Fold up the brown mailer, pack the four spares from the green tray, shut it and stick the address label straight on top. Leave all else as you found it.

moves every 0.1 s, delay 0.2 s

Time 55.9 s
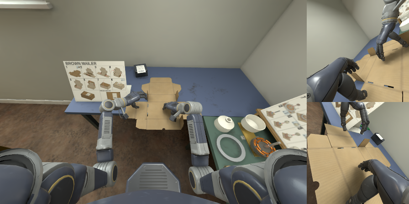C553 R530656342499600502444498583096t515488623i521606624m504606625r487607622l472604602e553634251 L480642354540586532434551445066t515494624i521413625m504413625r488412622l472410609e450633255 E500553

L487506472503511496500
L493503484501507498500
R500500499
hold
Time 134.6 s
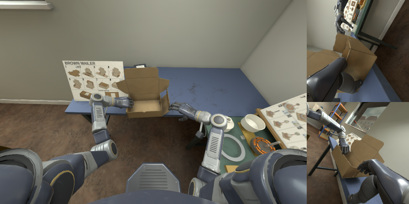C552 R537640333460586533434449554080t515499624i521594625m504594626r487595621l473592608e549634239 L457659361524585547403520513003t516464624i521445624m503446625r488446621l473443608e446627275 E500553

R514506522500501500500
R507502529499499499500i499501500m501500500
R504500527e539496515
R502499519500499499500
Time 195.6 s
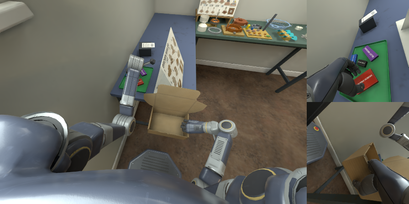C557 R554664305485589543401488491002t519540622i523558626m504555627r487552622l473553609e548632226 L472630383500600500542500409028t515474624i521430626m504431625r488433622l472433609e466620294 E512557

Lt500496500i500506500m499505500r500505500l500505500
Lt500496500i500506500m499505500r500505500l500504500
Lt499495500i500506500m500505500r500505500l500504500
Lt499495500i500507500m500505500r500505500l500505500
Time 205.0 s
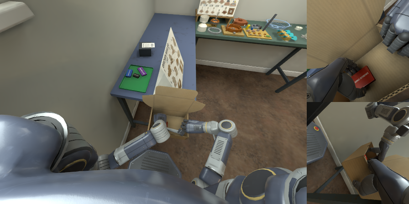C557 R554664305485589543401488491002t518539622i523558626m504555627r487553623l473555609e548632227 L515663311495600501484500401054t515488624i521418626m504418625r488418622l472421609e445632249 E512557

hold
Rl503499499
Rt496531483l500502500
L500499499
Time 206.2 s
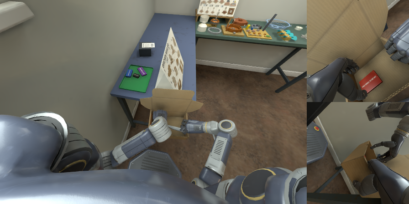C557 R554664305486589543401488491002t518539622i523557626m503556627r486554623l472559608e548632227 L513646308495600502484501401065t515493624i521413626m504413625r488413622l473413609e448632254 E512557

R499499499500501501500 L450487501501501497500t500496500i500501500m500501500r500501500
R499499499500502502500 L451490503501505499500t500501500
R500499499500502503500 L454493505501511501500
R501499499500503504500 L457496507501516503500
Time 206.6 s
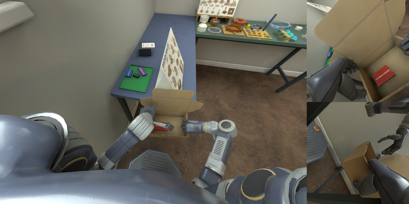C557 R554664305486589543401488492002t518539622i523557626m503556627r486554623l472559608e548632226 L496636308500600502485502401061t515490624i521415626m504414625r488414622l473412609e441631242 E512557

R501499499500504504500 L458497507502519504500
R500499499500504504500 L459497508502519504500
R499499500500503503500 L464496514501518503500
R500499500500502503500 L473495524501517503500
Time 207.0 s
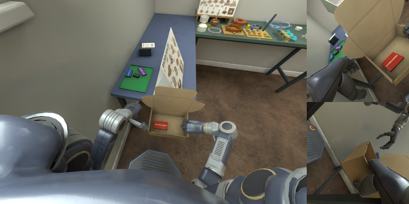C557 R554664305484589543401485495002t517539622i523557626m503556627r485554623l472559608e548632226 L479634311498600503468502405061t515491624i521415626m504415625r488414622l473412609e440626228 E512557

R500499500500501502500 L486494537501515502500
L496493547500513501500
L500492551500512501500
L500492551500512502500
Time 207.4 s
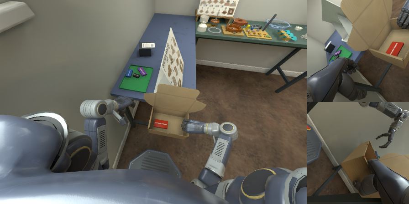C557 R554664305483589543402482500002t518539622i523557626m503556627r486554623l472559608e547632226 L465632322495600506443502418061t515491624i521415626m504415625r488414622l473412609e450631242 E512557

L500492551501511502500
Rt497531483m501490495r503489495 L501492551501511501500
L504494551502509501500
L508497551502507502500
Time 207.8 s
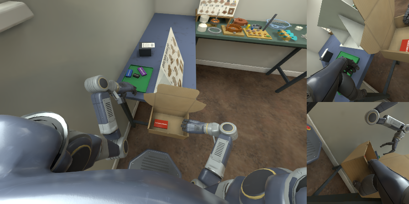C557 R554664305483589543402482500002t518539622i523557626m503556627r486554623l472559608e547632226 L465630342494600506430500429061t515491624i521415626m504415625r488414622l473412609e459630272 E512557

L510499551503506502500
L511499551503505501500e507480534
L512499550503505501500
L513499550503505501500
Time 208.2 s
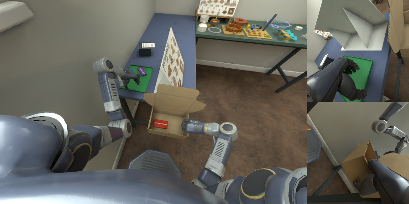C557 R554664305483589543402482500002t518539622i523557626m504556627r486554623l472559608e547632225 L468628367493599509420500439061t515491624i521415626m504415625r488414622l473412609e461623291 E512557

L512499551503504502500
L511500551503504502500
L511500551504505501500
L512500549504505501500
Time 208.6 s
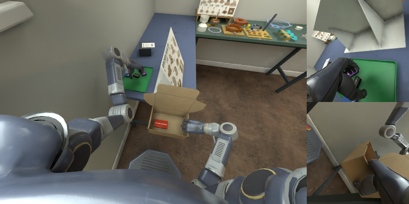C557 R554664305483589543402482500002t518539622i523557626m504556627r486554623l472559608e547632225 L473628390492599512416499446061t515491624i521415626m504415625r488414622l473412609e463612306 E512557

L510499541503504501500
L507499530
L504500516502501500500
hold
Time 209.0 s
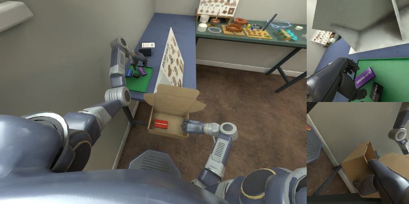C557 R554664305483589543402482500002t518539622i523557626m504556627r486554623l472559608e547632225 L477628411491598515412499453061t515491624i521415626m504415625r488414622l473412609e461595319 E512557

L500500499
hold
L500501499t500498500i500503500m500502500r500502500l500503500
R500499499 L501508498500499500500t500496500i500501500m500501500
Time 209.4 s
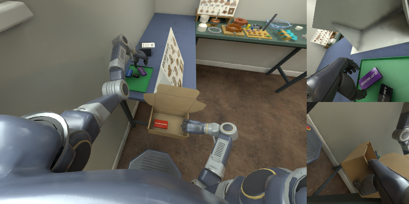C557 R554664305483589543402482500002t518539622i523557626m504556627r486554623l472559608e547632225 L478628415491598517411500453061t515491624i521415626m504415625r488414622l473412609e460590322 E512557

L501515496500498500500t500497500i500502500m500503500r500503500l500503500
L501520496t500498500m500501500r500503500
Ri497483493r503488494 L501521498t500495500i500503500m500502500r500503500l500502500
L501519498t500499500i500499500
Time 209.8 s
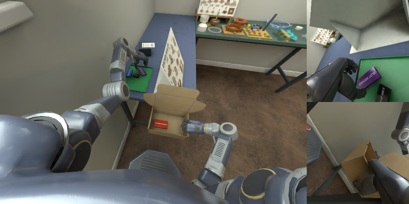C557 R554664305483589543402482500002t518539622i523557626m504556627r486554623l472559608e547632225 L478631415491598517412500452057t515488624i521416626m504416625r488416622l473415609e461592321 E512557

L500514498t500495500i500502500m500502500
L500508499t500501500m500502500
Rt498531483i498481492r502489494 Lt500497500m500501500
Lt500502500i500502500m500501500
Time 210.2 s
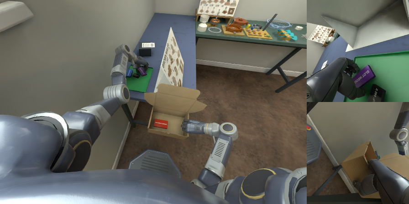C557 R554664305483589543402482500002t518539622i522558626m504556627r487554623l472559608e547632225 L479640414491598517412500452053t515486624i521417626m504418625r488419622l473417609e460595320 E512557

Lt500497500i500504500m500504500r500504500l500504500
Ri496485494 L499502498500500500500t500496500i500505500m500505500r500505500l500505500
Lm500505500r500505500
L499502498t500496500i500505500m500505500r500505500l500505500
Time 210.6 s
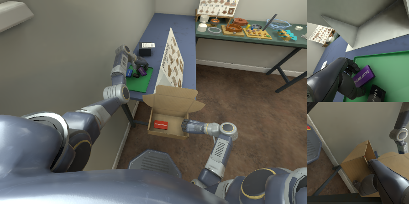C557 R554664305483589543402482500002t518539622i525557626m504556627r487555623l472559608e547632225 L479640415491598517412501452050t515485624i521419626m504420625r488420622l473418609e460595320 E512557

Ri497482492r502489494 Lt500496500i500505500m500505500r500505500l500505500
Lt500496500i500505500m500505500r500505500l500505500
Ri499481491r502490495 Lt500501500i500506500m500500499r500505500l500505500
Ri500479490 Li500506500r500505500l500505500
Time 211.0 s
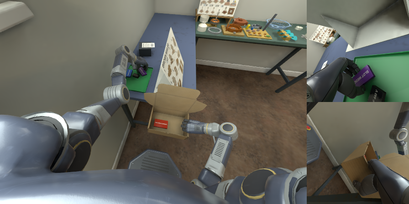C557 R554664305483589543402482500002t518539622i521558626m504556627r487554622l472559608e547632225 L479640415492598518412501452041t515481625i521422626m504426626r488427622l473425609e460595320 E512557

Ri499480491 Li500506500r500505500l500505500
Ri497484493 Li500507499r500505500l500505500
Li500507500m500499501r500505500l500505500
Li500507500r500500499l500505500
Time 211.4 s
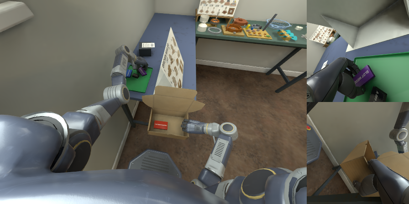C557 R554664305483589543402482500002t517539622i522557626m504556627r487555623l472559608e547632225 L479640415492598518412501452040t515482625i521426626m504426625r488433622l473431609e460595320 E512557

Lt500494499i500502499r500497500l500496500
Lt500489499i500502499m500502500
Lm500502499r500499500
Li500505499m500502499r500501500l500499500
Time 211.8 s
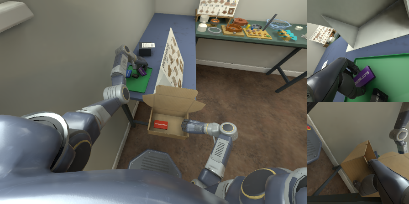C557 R554664305483589543402482500002t517539622i523557626m504556627r487555623l472559608e547632225 L479640415492598518412501452041t515483625i520430626m504425626r488434621l473436609e460595320 E512557

Lt501493499
Lm500501500
hold
hold
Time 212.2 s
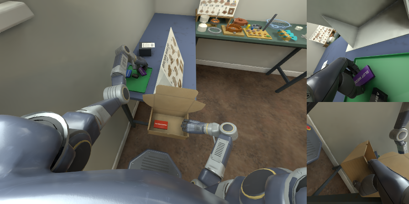C557 R554664305483589543402482500002t517539622i523557626m504556627r487555623l472559608e547632225 L479640415492598518412501452038t515481625i520428625m504427625r488432622l472431609e460595320 E512557

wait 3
L500500498
L500497498
L500489498
L500479499
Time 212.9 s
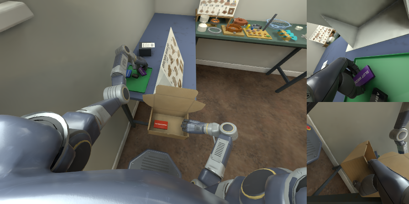C557 R554664305483589543402482500002t517539622i523557626m504556627r487555623l472559608e547632225 L479640414491598517412501452038t515481625i520428625m504427625r488433622l472431609e460595320 E512557

L500475499t501494499i500504500
Rt499531483i497483493 L500478499
L500487499i500505499
Lt500495499
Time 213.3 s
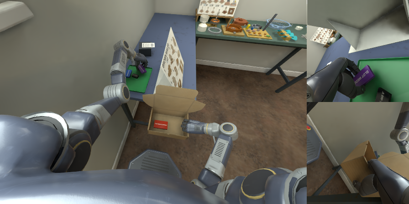C557 R554663305483589543402482500002t517539622i523557626m504556627r487555623l472559608e547632225 L479632414491598517412501452038t516481625i521428626m504427625r488433622l472431609e461594320 E512557

Ri498481492r501490495
hold
Ri499480491 L499499496500499500500
Ri501478490r502491496 L497498486
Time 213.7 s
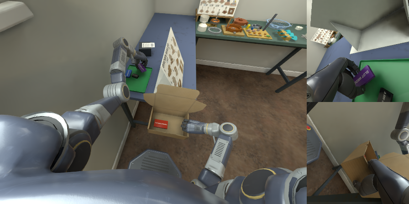C557 R554664305483589543402482500002t517539622i519558626m504556627r487555622l472559608e547632225 L479630414491598517412500452038t516481624i521428625m504427625r488433622l472431609e461593321 E512557

Ri502476489r502493496 L495499474499498499500
L492498461498496499500
Ri499480491 L489498451498495499500e506537469
Ri498484493m501489495l503499500 L488498446498495499500e506535467
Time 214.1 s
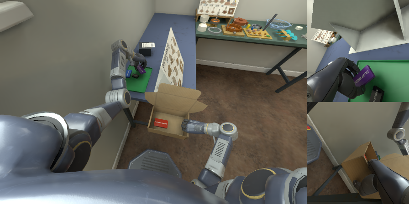C557 R554664305483589543402482500002t517539622i522557626m504556627r487555622l472559608e547632225 L477630407491598516414501449038t515481624i521428625m504427625r488433622l472431609e461599317 E512557

Ri499482493 L487498446497494499500t500493500r500501499
Rt501531483i501479491l499500500 L488498446497494498500t500493499
Ri498482492l501501500 L488499447497495498500t500492499r500501500
Rt500532483i497484493l501500500 L488499447497495499500
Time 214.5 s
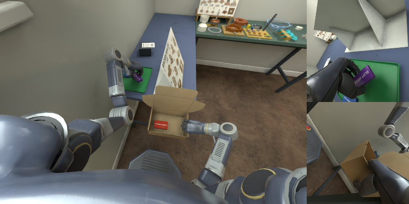C557 R554663305483589543402482500002t517539622i522557626m504556627r487556622l475559609e547632225 L472629384492599513418501442038t515481625i521428625m504427625r488433621l472431609e463615303 E512557

Rt501532483i498483493l499500500 L488498447497495499500i500505499r500501500
Ri499481492l498501500 L490499446497494499500
L492500446497493499500
L496503446498492499500
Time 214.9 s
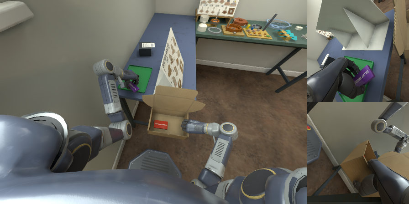C557 R554663305483589543402482500002t517539622i521557626m504556627r487556622l474560609e547632225 L467628361493599510423501436038t515481625i521428625m504427625r488433622l472431609e462625288 E512557

Ri501479490r501492496 L501505446499490499500
L503506446499489500500
L504506447499489501500
Ri502478490m501489494r502493497 L507506452499488501500
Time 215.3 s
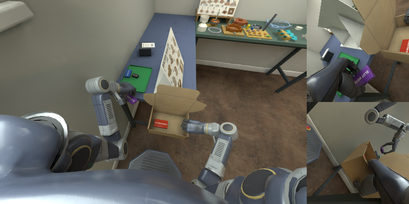C557 R554663305483589543402482500002t517539622i518557626m504556627r486555622l473561609e547632226 L466630338493600507433501426038t515481625i521428625m504427625r488433622l472431609e458631267 E512557

L513505459500487501500
L524505472501485502500
Ri499482492 L534504484501483504500
L539503490501482505500
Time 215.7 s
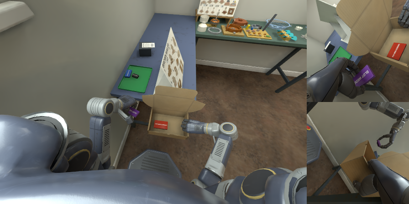C557 R554663305483589543402482500002t517539622i521557626m504556627r487556622l473561609e547632226 L470632319490599506448499415038t515481625i521428625m504427625r488433622l472431609e448631241 E512557

L540503492502482504500
Ri498483493r501491496 L540503492503483504500
L541503491503486504500
L545503492502491502500
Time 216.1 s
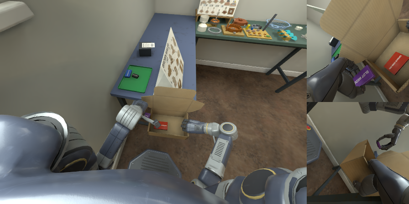C557 R554664305483589543402482500002t517539622i522557626m504556627r487556622l473561609e547632226 L484634315483598504469499405038t515481625i521428625m504427625r488433622l472431609e443631244 E512557

L548505493
L546510495500499500500
L539517496
L524530498
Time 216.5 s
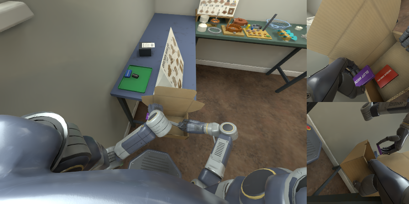C557 R554663305483589543402482500002t517539622i523557626m504556627r486556622l473561609e547632226 L504636312478597505482501402038t515481625i521428625m504427625r488433622l472431609e453633258 E512557

L510539500
L501540501
L498534500
L498524500
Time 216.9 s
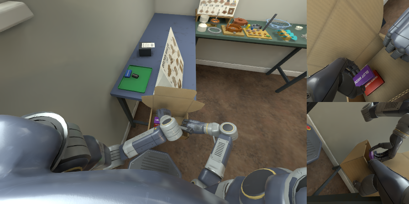C557 R554663305483589543402482500002t517539622i523557626m504556627r486556622l473561609e547632226 L516650311478597505483501402038t515481625i521428625m504427625r488433622l472431609e456632260 E512557

L499514500t500494499i500504499
L499507500t500498500i500501500
L499504499500499500500t500501500i500499500m500499500r500499500l500499500
Lt500502500i500498500m500497500r500497500l500497500
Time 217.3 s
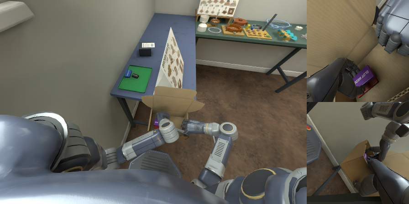C557 R554664305483589543402482500002t517539622i523557626m504556627r486556622l473561609e547632226 L515659312478597505482501402038t515481625i521428625m504427625r488433622l472431609e451633257 E512557

Lt500503500i500497500m500496500r500496500l500496500
Lt500504500i500496500m500495500r500495500l500495500
Lt500506500i500493500m500494500r500488500l500488500
Lt500504500
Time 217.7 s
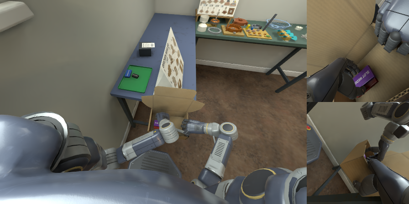C557 R554664305483589543402482500002t517539622i523557626m504556627r486556622l473561609e547632226 L515660312478597504483501401043t515483625i521425625m504424625r488430622l472428609e451633257 E512557

hold
hold
Rt502532482 Ll500499500
L500499499
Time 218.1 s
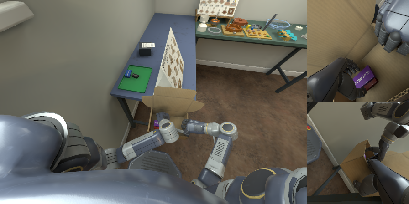C557 R554664305484589543402482500002t517539622i523557626m504556627r486556622l473561609e547632226 L515660312478597504483501401054t515488625i521419625m504419625r487419622l472417609e451633257 E512557

L499491498
L499481496
L499468494
L497459494500500499500
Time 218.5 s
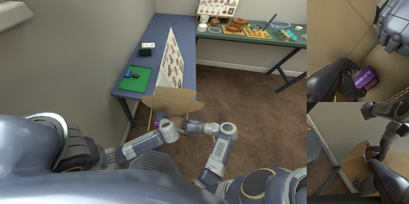C557 R554664305484589543402482500002t517539622i523557626m504556627r486556622l473561609e547632226 L515659311478597504483501401054t515488625i521419625m504419625r487418622l472416609e452633257 E512557

L486461495500500496500
L472468497499499493500t500504500i500495500m500496500r500495500l500496500
L458476500498498489500t500512500i500487500m500487500r500487500l501492499
L449482502498497487500t500519499i500483500m500480500r500481500l501487496
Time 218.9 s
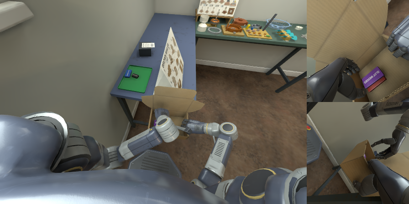C557 R554664305483589543402482500002t517539622i523557626m504556627r486556622l473561609e546632226 L511642309482598504483501401054t515488625i521419625m504419625r488418622l472416609e454632259 E512557

R499499499500501502500 L445487504499498491500i500488500r500485500l500489495
R500499499500502503500 L445491506500499496500i500493500m500492500l499492496
R500499499500503503500 L447494509501499500500t500503500i500496500l499494497e483490467
R500499499500503503500 L448496511501499503500
